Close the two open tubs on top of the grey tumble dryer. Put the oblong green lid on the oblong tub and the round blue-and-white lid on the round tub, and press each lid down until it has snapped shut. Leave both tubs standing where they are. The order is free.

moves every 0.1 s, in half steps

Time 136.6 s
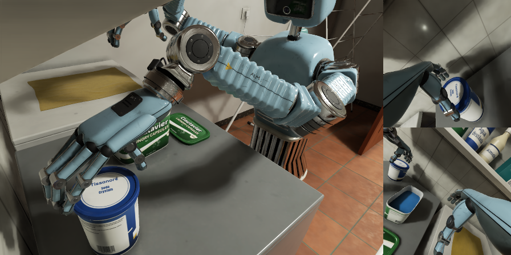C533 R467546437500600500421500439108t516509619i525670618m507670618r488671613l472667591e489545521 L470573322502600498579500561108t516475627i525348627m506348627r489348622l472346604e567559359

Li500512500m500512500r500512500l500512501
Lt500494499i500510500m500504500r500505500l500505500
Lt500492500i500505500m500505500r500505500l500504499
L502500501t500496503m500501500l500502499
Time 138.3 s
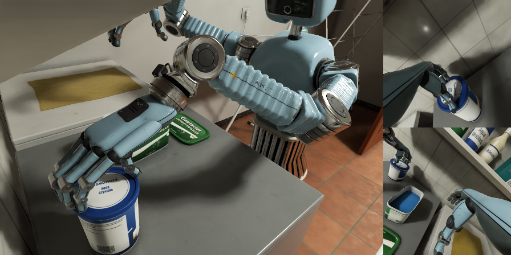C533 R467546437500600500421500439108t516509619i525670618m507670618r488671613l472667591e489545521 L470575323498600499579502561081t516461627i524363627m506364626r489362622l473360606e569562357

Lt501498501
Lt501499500i500502501
L500542496
R502506494502500501500t500504502i500495504m500495504r500495504l500496504 L500534496t501498500i500503501
R513512490504500501500 L500518496
R528524483507500505500t500504502m500495503r500495504 L499502497i500502501
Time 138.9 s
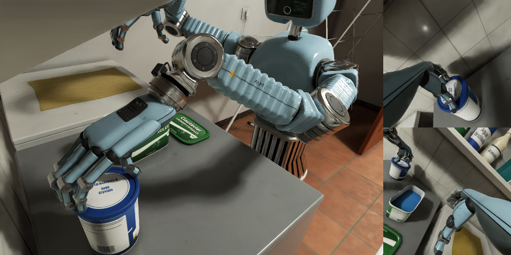C533 R469548436499600501420500439108t516512620i525666621m507666621r488667616l472663595e489545521 L470575323499600499579501561079t516460627i524363627m506364627r489362622l473360606e569562358

R549538479510498506500t500504503i500495503m500494503r500495503l500499502 L501486498t500499500
R567550473513498510500i500495503r500495503l500497504e492490471 L503468499
R576556472515498510500t500503502l500500501e495476464 L502454501i500499500m500499500
R581562470517498511500t500502500l500497503e499460454 L514452503t500509500i500487500m500488500r500490500l500489500
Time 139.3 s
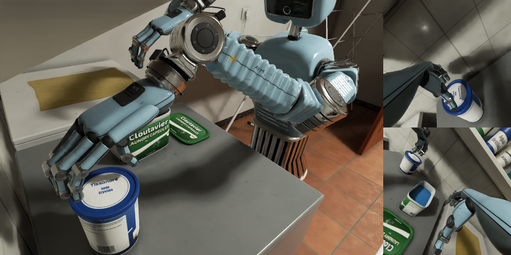C533 R483559431491599511421500439108t516516623i525661624m507661624r489662619l472662597e487542514 L470568323500600500579500561079t516459627i524364628m506363627r489362622l473359606e567557359

R579566469518498509500t500501501e500456440 L533458502t500520499i500479499m500482499r500484499l499483495e526482484
R579566469518496509500t500502501i500498501e502456425 L561464498t501513500m500483498r500486499l499486494e553496465
R579566469517496511500t500504502i500496502m500498501e508454409 L588474494t500513498m500490499r500491499l500495497
R576570470519498512500t500499500i500501500m500500501e517450393 L603484489t500507498r500494500
